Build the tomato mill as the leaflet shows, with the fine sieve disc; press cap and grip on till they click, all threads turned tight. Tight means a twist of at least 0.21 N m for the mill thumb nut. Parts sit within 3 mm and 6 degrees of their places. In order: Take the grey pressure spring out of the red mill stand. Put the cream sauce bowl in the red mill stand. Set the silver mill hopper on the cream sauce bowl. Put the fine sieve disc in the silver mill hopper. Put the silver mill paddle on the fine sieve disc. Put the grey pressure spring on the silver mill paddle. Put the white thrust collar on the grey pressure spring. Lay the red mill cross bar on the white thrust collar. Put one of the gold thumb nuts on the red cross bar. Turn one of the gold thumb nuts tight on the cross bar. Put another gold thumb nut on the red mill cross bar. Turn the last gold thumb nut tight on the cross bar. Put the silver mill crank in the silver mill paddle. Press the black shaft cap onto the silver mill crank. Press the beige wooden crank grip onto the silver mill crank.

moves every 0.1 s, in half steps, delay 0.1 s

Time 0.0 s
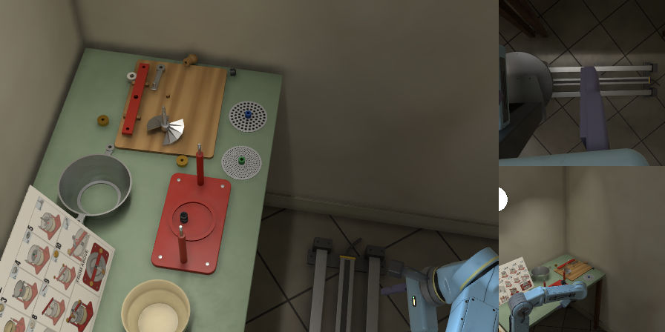C556 R573785369436576515499480598072e571738289

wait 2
R501500502
R500502504498502501500
R500504506496504501500
R499506509496504501500
R500508513496506500500
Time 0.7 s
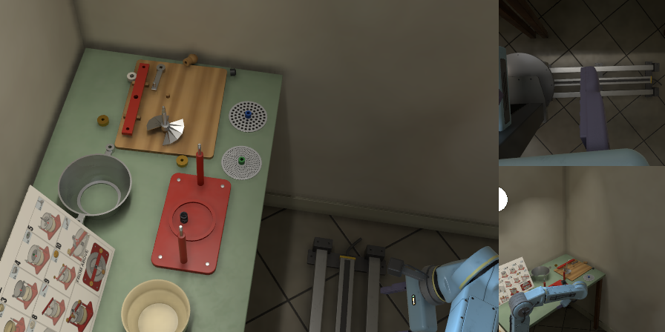C556 R573786370436576515500482598072e572739289

R499510515494506500500
R497512516494508500500
R499514520494510500500
R497514520492510501500e498504522
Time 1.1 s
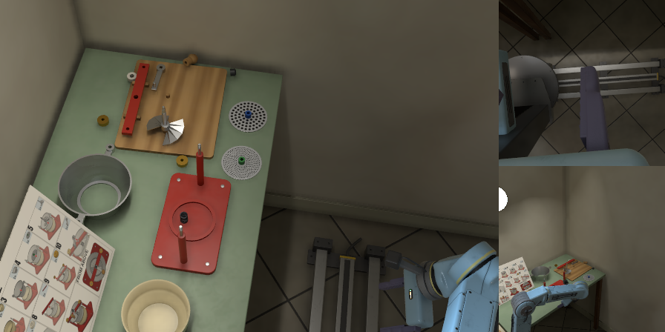C556 R573788374437576514505486599072e572739292

R496516523491510499500e495504525
R493520526489512500500e493504528
R493522528489514498500e493504528
R491520529489514498500e491504527
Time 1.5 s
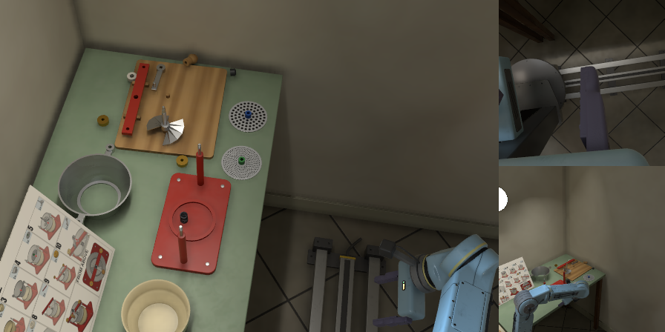C556 R572792378438577514513493599072e572740297

R489520528489514498500e489506528
R488522530490514495500e484506527
R485524529490516495500e481506528
R483522528490516495500e479506525
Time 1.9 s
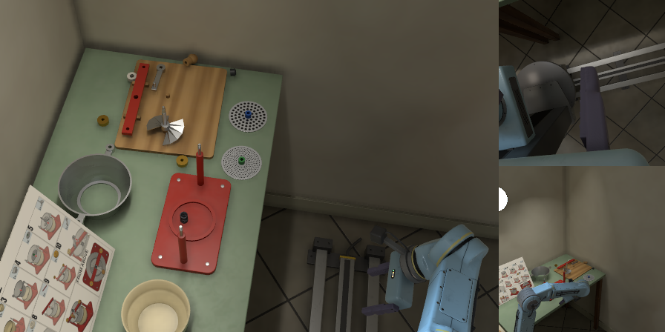C556 R570796385441580514524501597072e569741304

R483522528489516493500e476508526
R481520528491516493500e473508525
R478520527493516492500e470508522
R477518525493516492500e466508519
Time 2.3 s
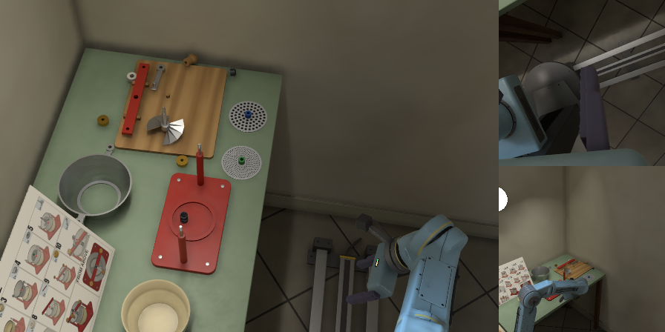C556 R565801391447583514536507593072e564743310

R475516524495514491500e466508517
R475512524497514491500e464508513
R475510520497514491500e464508511
R475508518497514491500e462508508
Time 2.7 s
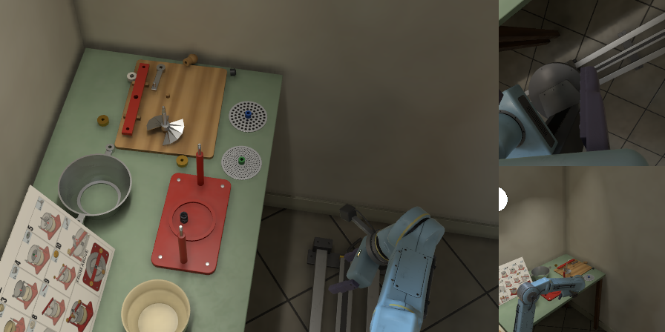C556 R560805397454587516547509588072e556744313

R473506519498514490500e462508506
R474504516499514492500e465508502
R477502513500512494500e467508502
R479500512502510493500e468508499
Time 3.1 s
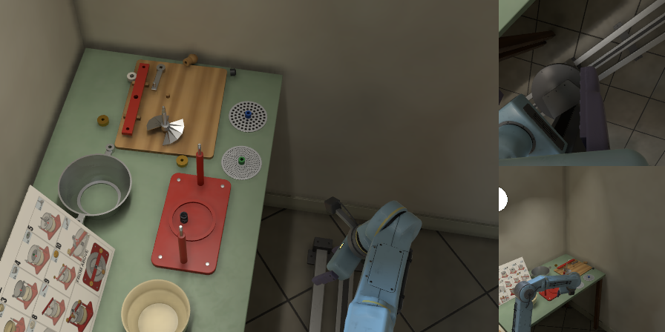C556 R554806400462591518556507582072e548746315

R478498510502510493500e471506498
R479496508502508493500e475504496
R483496506502506495500e478504498
R485498506503506497500e480504497
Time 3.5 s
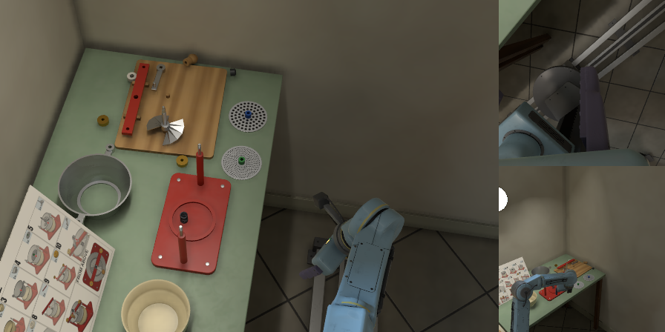C556 R550806403468592522563503578072e542748314

R487498505501506497500
R491498503501504497500
R492498503
hold
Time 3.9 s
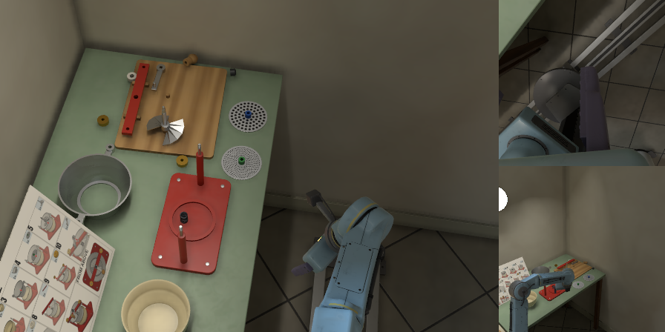C556 R547805404471593524566501575072e538748314

hold
R489500521500502500497
R475500543503504501500
R459502567503504501494
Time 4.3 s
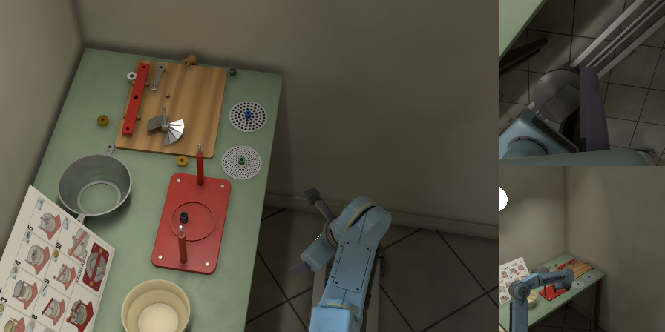C556 R545805405471593525566500575069e537749315

R446500580503506503488
R435502584503508503500
R429500578505506502494
R422500572506506504500
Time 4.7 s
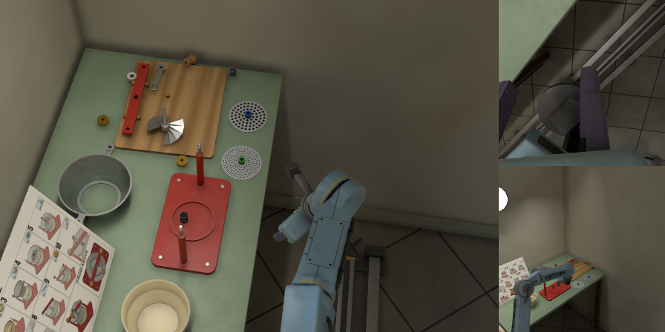C556 R534805422471592527570500572057e530758328

R414504566504506505495
R413510558503508503500
R412522552505508502500
R415542542506506504500
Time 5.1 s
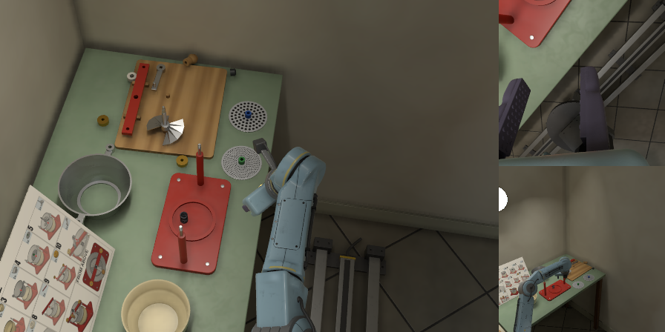C556 R516806436471590531573500568046e523770339

R420558536506506504500
R427570527505506502500
R431576521505504502497
R432578519505504502500
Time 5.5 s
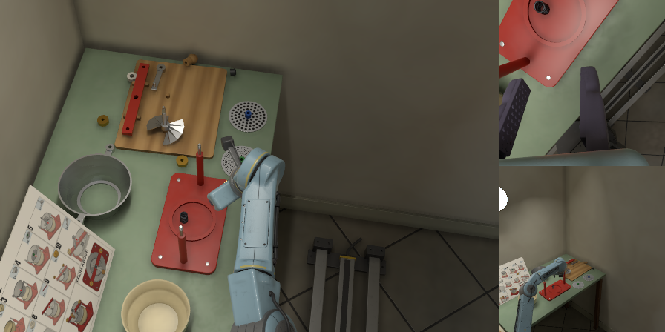C556 R498818444470589535576500565046e515781345

R432582519503506503500e457558510
R434582518503506503500e459562511
R442574517503504503500
R459562511
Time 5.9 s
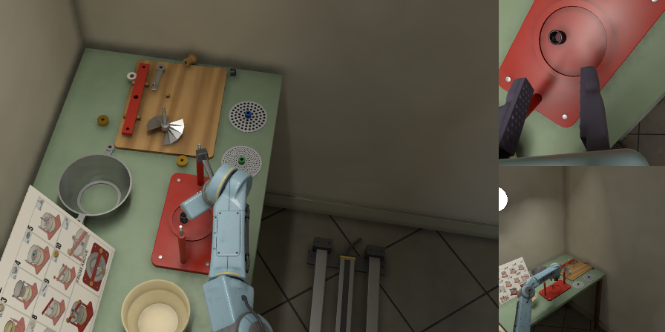C556 R484836448470587538579500561043e507793347

R481548505503502501500
R496524501
hold
hold
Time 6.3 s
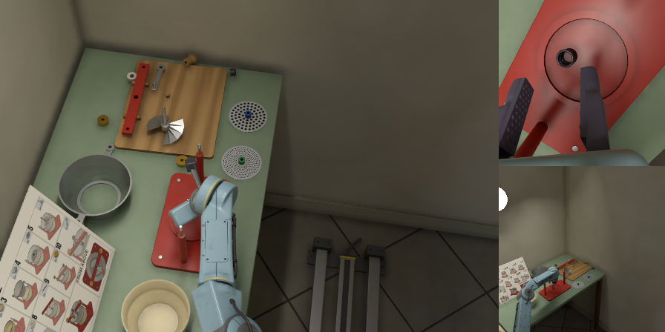C556 R478846449470587540580500560043e503800348

hold
R492516503500500500495
R483534506498498501491
R479546508
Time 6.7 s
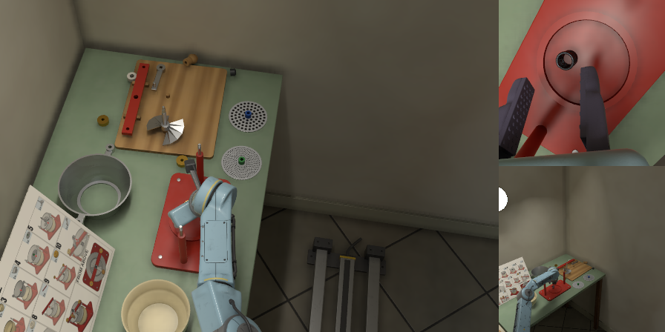C556 R477849450470587540580500560039e503800348

R483546506
R489540504
R496532501500500500491
R497518499
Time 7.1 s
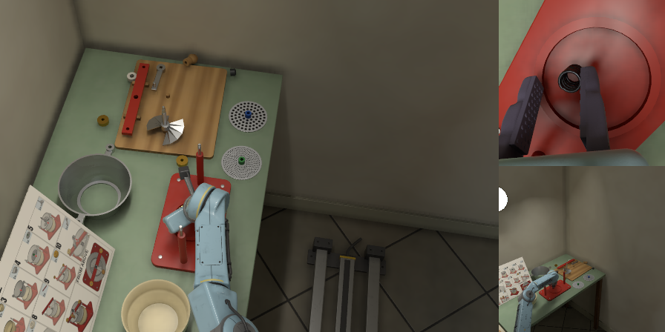C556 R474858451469587539579501561032e502807350

hold
hold
R500500500500500500475
hold
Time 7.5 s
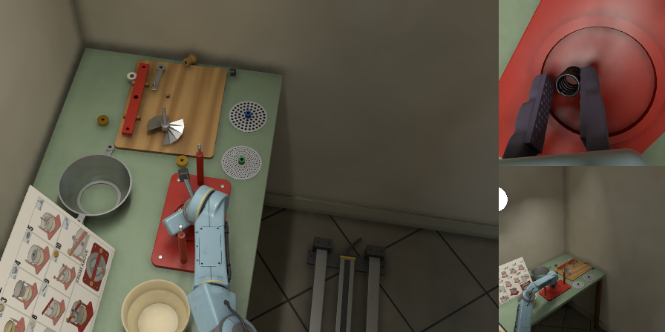C556 R473859451469587539579501561023e502808350

hold
hold
R500496500
R500482500
